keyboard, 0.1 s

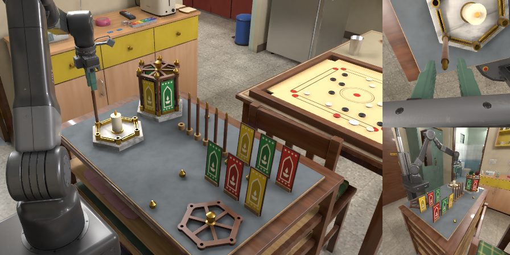R -351 617 1206, 1 100 0, 53 0 -85, 28. Base. Camera 830, 0 55 83, 100 0 0

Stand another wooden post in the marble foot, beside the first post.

> d16 r14 s1 e2 z3
